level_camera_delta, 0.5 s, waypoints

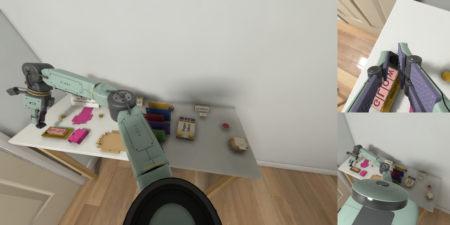R -625 402 352, -51 81 -28, -30 14 94, 13. Base. Camera 503, 0 71 70, 100 0 0

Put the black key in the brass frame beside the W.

R500514500500489500488 B500500500
